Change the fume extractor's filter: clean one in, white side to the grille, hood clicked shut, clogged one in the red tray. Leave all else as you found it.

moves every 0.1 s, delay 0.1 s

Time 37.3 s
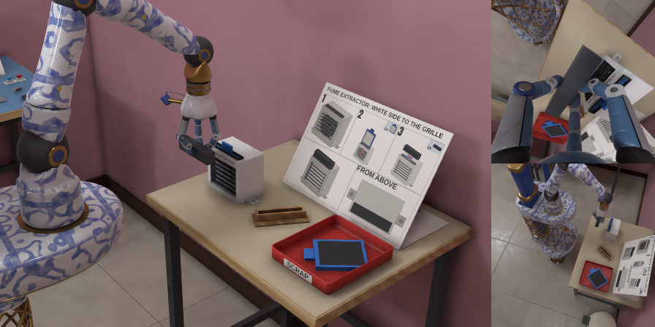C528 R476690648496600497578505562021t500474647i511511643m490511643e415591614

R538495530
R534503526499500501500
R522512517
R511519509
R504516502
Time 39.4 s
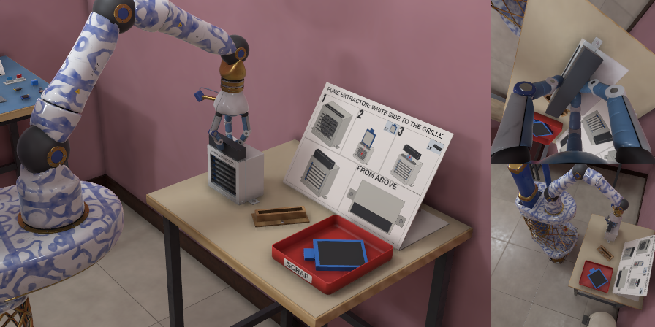C528 R490701659493600495578508563021t500475647i510511643m490511643e430603627

R500504500500500501500
R500500500500500500500
R500499500500500500500
hold
hold
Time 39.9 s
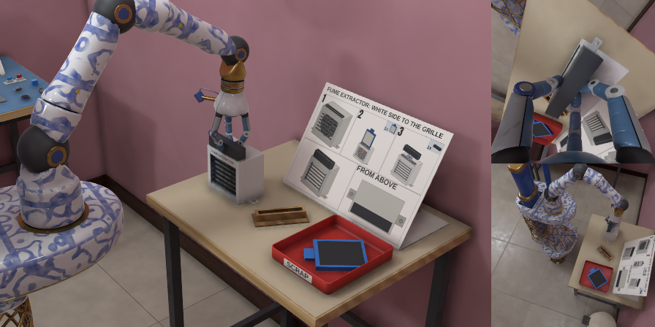C528 R490701659493600495578509563021t500475647i510511643m490511643e430603627

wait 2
R500501500t500518492i493490495m508489494
R500502500t500526487i484484487m517484486
R500503500t500528485i482483485m519483484
R500505500t500530485i481483485m519482484
R500506500t500529485i485482487m515482487
R500507500i484483486m516482486
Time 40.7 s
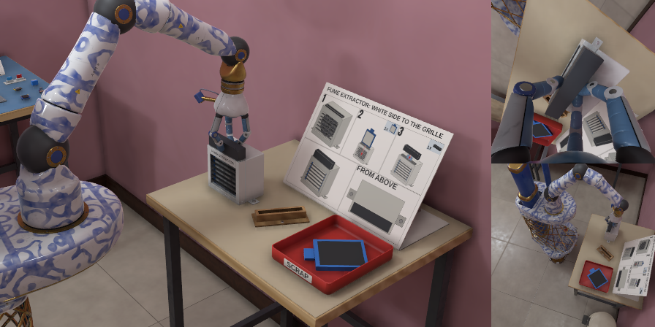C528 R490701659493600495578509563017t500476646i506512641m494511641e431604627

R500508500
R500509500
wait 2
R500506500
R500503500
R500501500
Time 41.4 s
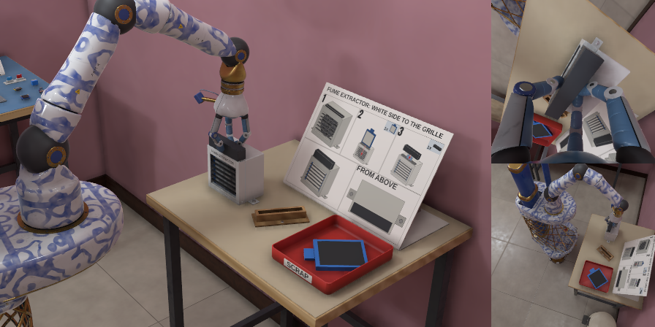C528 R490701659493600495578509562017t500476646i506512641m495512641e431604627

R500500500
R500499500
R500498500
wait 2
R500499500t500525488i486488489m514488488
R500500500t500508496i502497499m498497499
Rt500488500i521509505m478509505
Rt500481500i528513505m471513505
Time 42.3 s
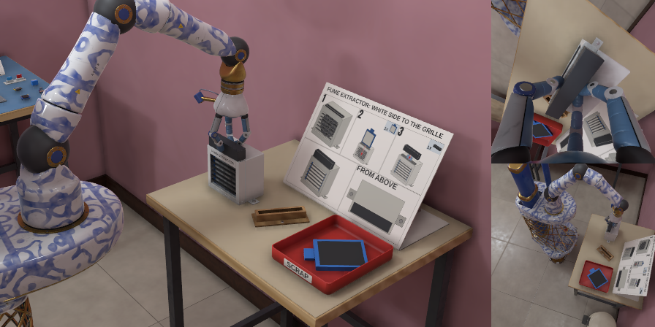C528 R490701659493600495578509563024t500474646i510514642m491514642e430604627

Rt500480500i530513504m469513504
R500499500t500490500i517504501m482504501
R500493500i507499500m493499500
R500486499t500498500i504499500m497499500
R500475499t500494500i506502500m495502500
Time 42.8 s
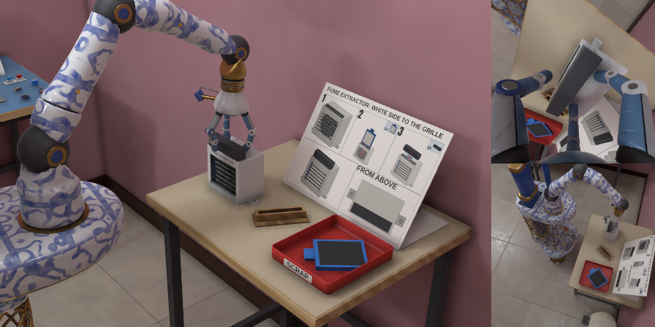C528 R490697659493600495578509563074t500455646i539523646m461523647e430603626

R498465498501500499500
R490461492502500498500m496502500
R480462485502501498500
R471469477501501498500
R466476473501500498500
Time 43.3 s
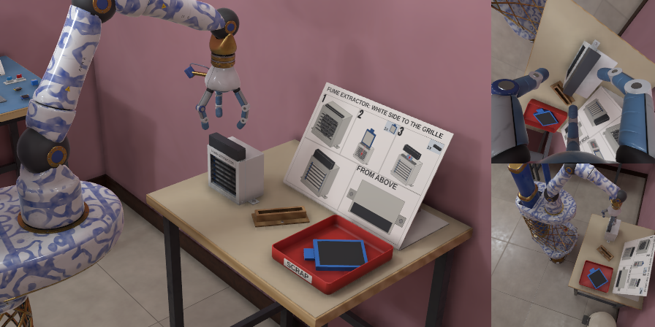C528 R481678651498600499578503562083t500450646i543525646m457525647e417592614

R465479472501500498500
R468482474501500499500
R476487481
R486492489500500500500
R494497495
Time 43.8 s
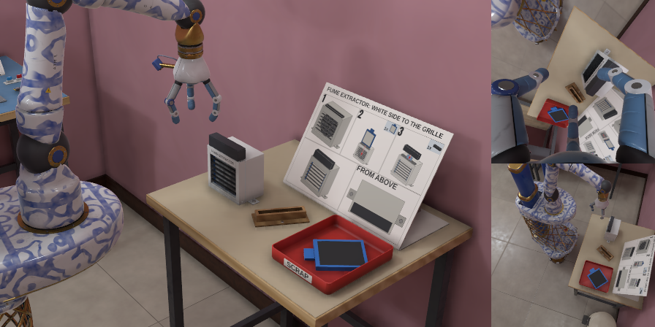C528 R468670641500600501578499562084t500450646i543525646m457525647e402586599

R498499498
hold
hold
hold
hold
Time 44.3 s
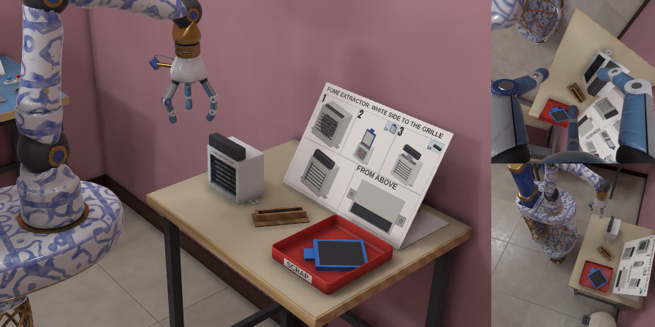C528 R468670641500600501578500562084t500450646i543525646m457525647e401586598

hold
hold
hold
hold
hold
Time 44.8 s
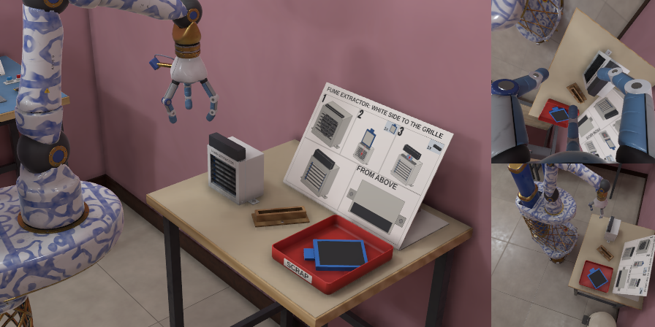C528 R468670641500600500578500562084t500450646i543525646m457525647e401586598

done
